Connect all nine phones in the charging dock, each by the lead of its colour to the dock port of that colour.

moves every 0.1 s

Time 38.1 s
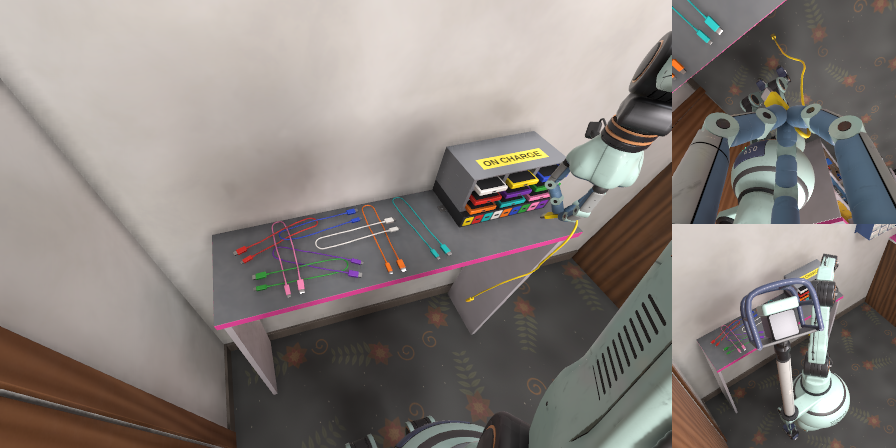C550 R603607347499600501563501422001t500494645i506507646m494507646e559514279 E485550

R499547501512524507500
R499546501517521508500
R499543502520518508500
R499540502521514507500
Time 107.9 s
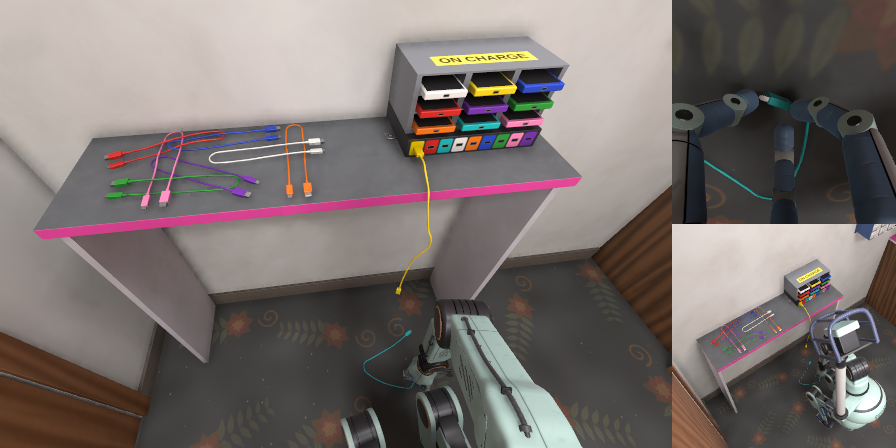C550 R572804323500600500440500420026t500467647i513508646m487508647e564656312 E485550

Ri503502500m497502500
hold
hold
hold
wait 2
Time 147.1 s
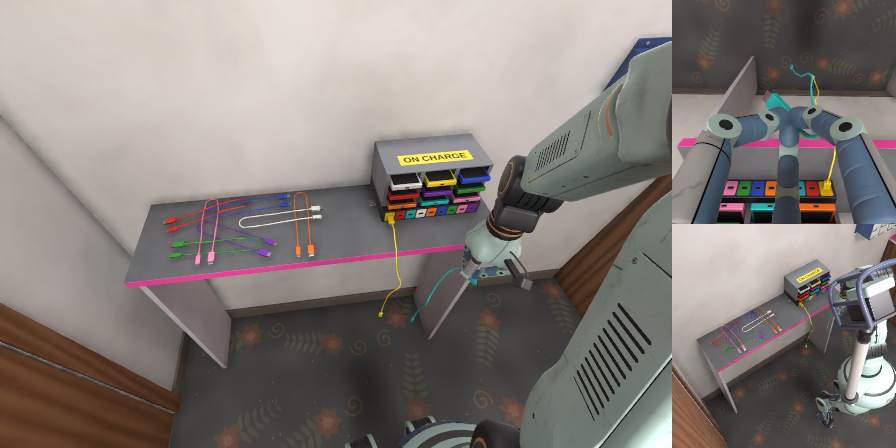C550 R571639334500600500407500536000t500497644i505509646m494509646e552514278 E485550

hold
hold
hold
hold
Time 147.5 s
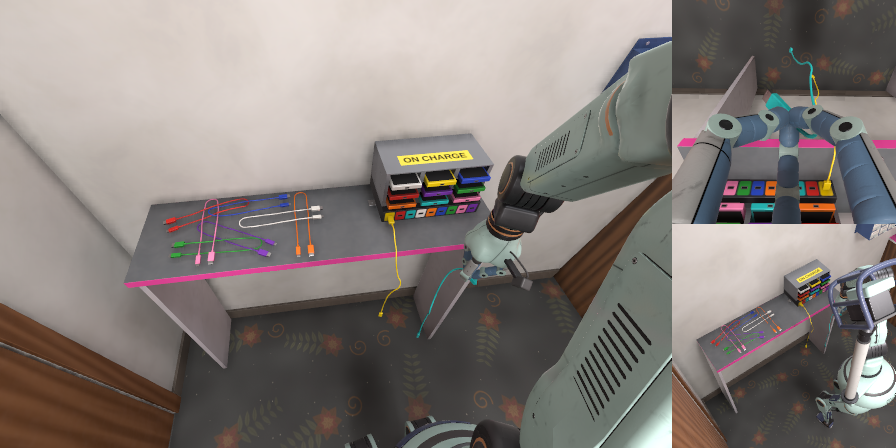C550 R571639334500600500407500536000t500497644i505509646m494509646e552514278 E485550

hold
hold
hold
hold
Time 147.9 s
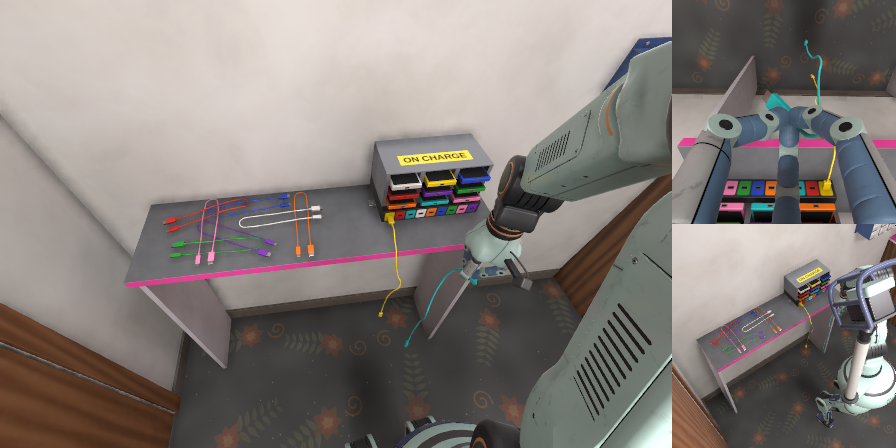C550 R571639334500600500407500536000t500497644i505509646m494509646e552514278 E485550

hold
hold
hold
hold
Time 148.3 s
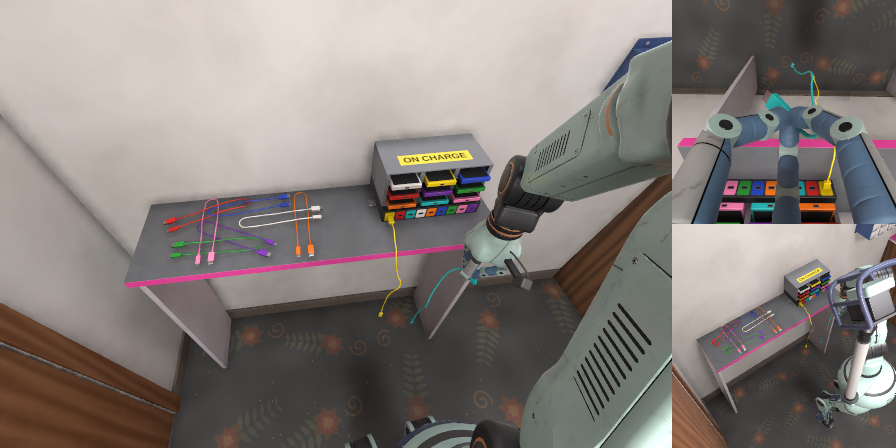C550 R571639334500600500407500536000t500497644i505509646m494509646e552514278 E485550

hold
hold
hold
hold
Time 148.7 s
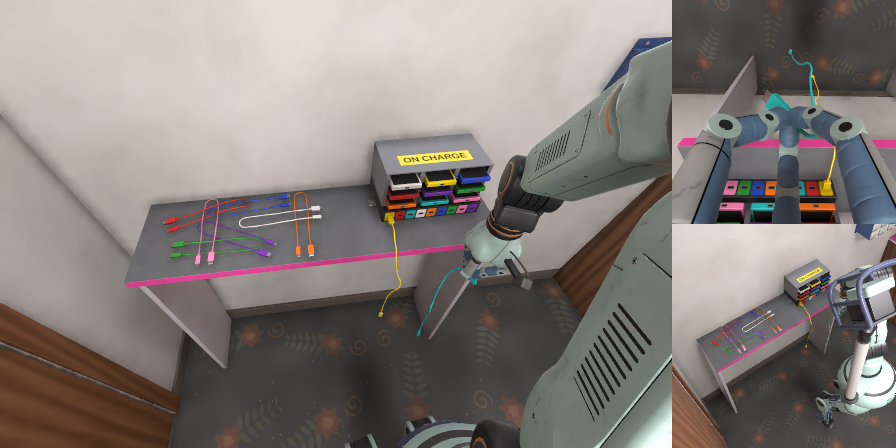C550 R571639334500600500407500536000t500497644i505509646m494509646e552514278 E485550

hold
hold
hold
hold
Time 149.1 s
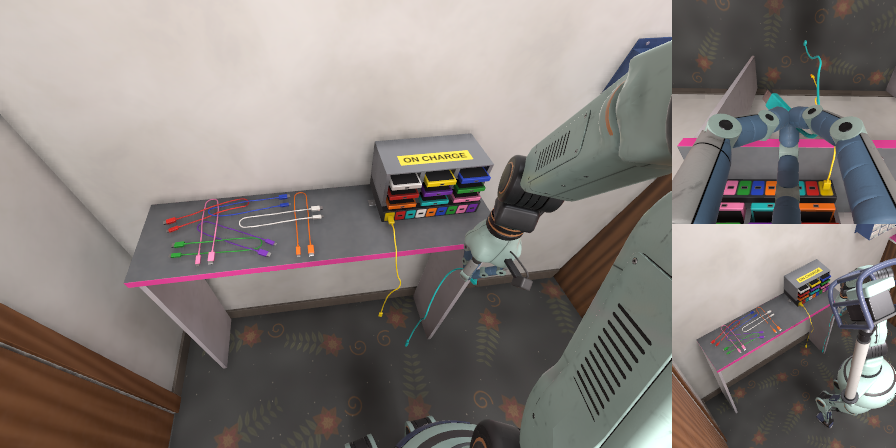C550 R571639334500600500407500536000t500497644i505509646m494509646e552514278 E485550

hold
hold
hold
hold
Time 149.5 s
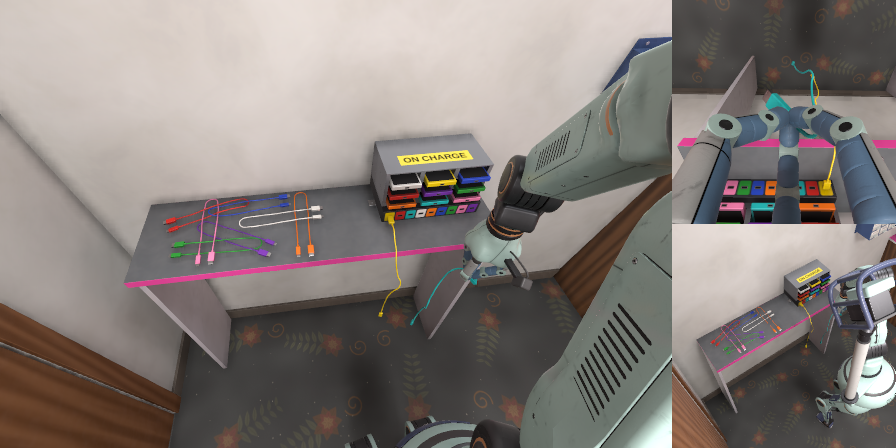C550 R571639334500600500407500536000t500497644i505509646m494509646e552514278 E485550

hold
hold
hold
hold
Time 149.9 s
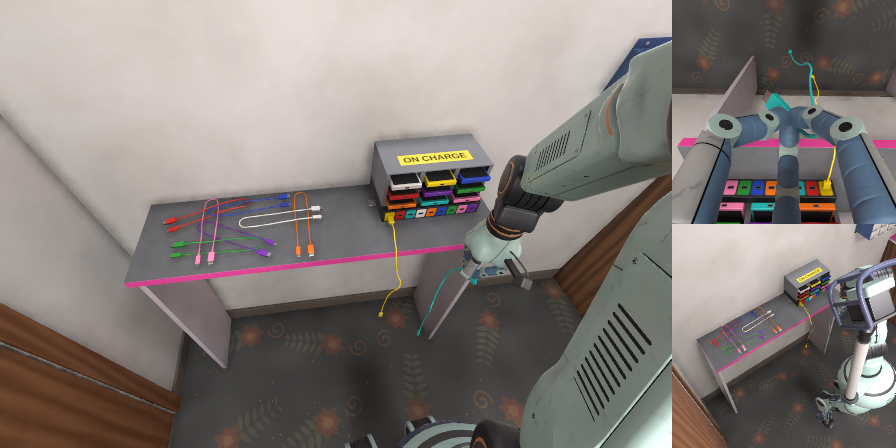C550 R571639334500600500407500536000t500497644i505509646m494509646e552514278 E485550

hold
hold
R500491501501504501500
R499484503502508502500
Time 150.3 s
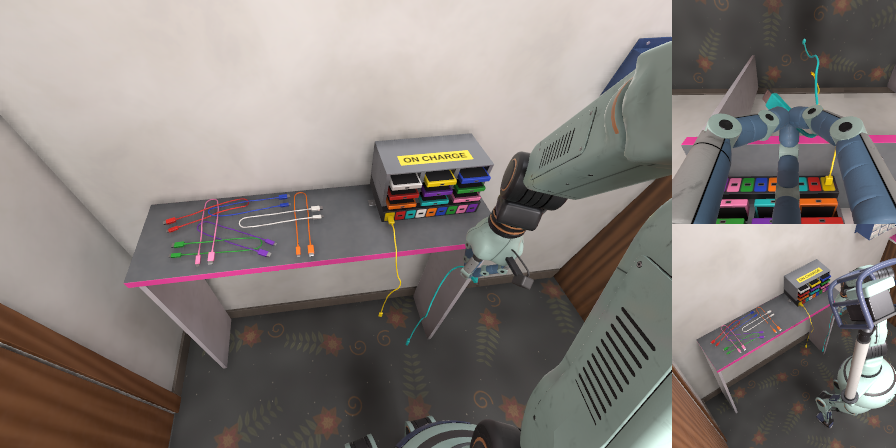C550 R571637335499600501408499540000t500497644i505509646m494509646e551513277 E485550

R498489506502515505500
R497498509502521508500
R497503511502524509500
R497505510501524509500
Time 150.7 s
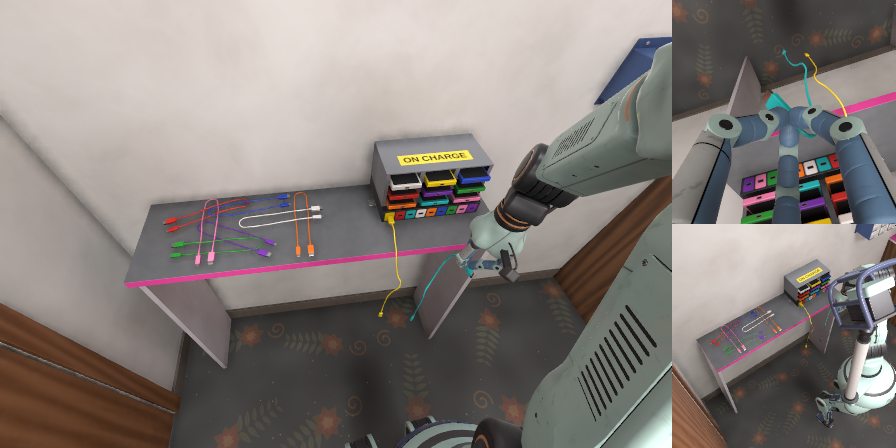C550 R569636339489599506426488566000t500497644i505509646m494509646e552513277 E485550

R497506508500525509500
R497506507500525509500
R497505507500525510500
R497505507500524510500
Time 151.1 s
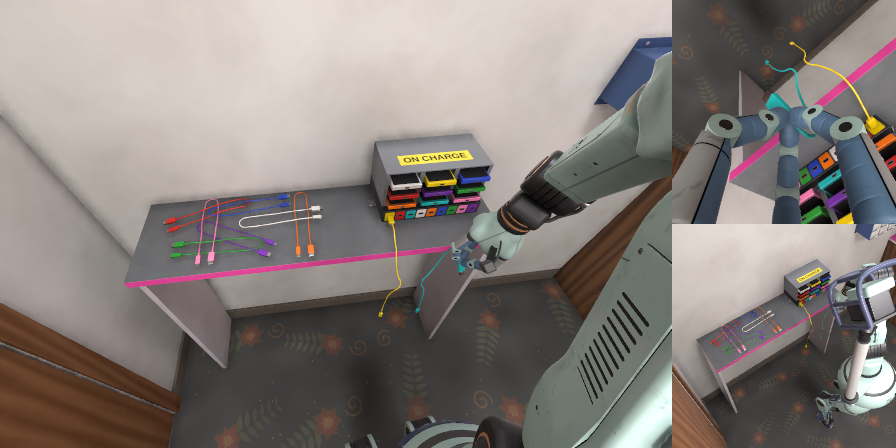C550 R567638342477597512458479588000t500497644i505509646m494509646e555515281 E485550

R497505507499524510500
R498505507499524510500
R498504507499524510500
R497505506498524510500
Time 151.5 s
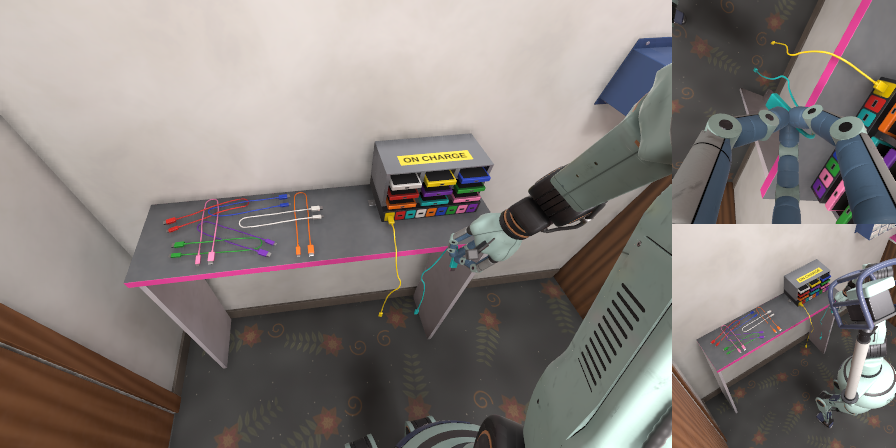C550 R566640346469593520496478597000t500497644i505509646m494509646e558516284 E485550

R497505505497524510500
R498504506497523510500
R498504506498524511500
R498505506498524511500
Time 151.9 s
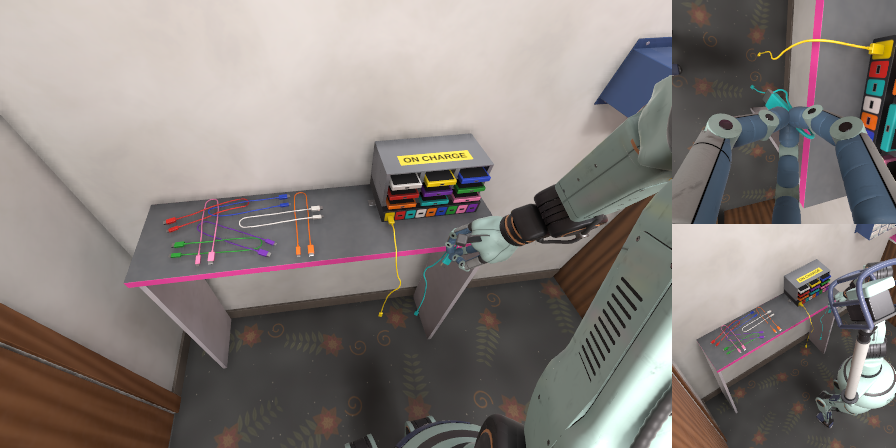C550 R565642348463588529535485593000t500497644i505509646m494509646e560518286 E485550

R498505505497523510500
R497505506496523511500
R497504506496523511500
R497504506496523511500
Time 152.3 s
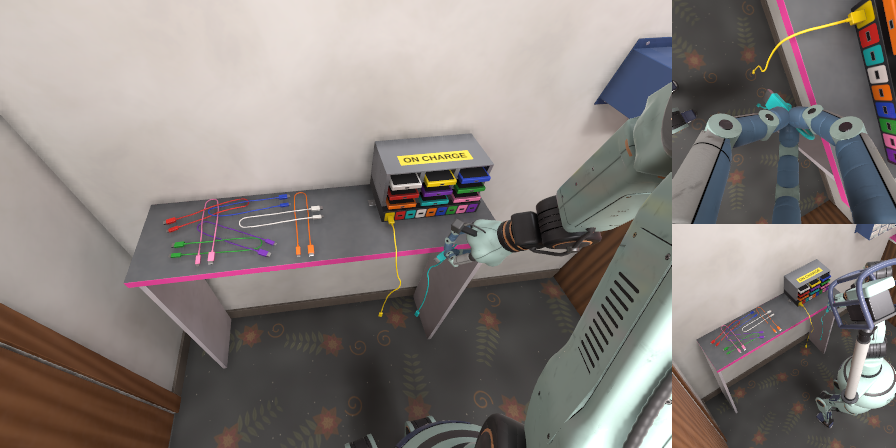C550 R563644351460584537566498575000t500497644i505509646m494509646e562519289 E485550

R497504505496523511500
R497505506496523511500
R497505506496523512500
R497505506496523512500
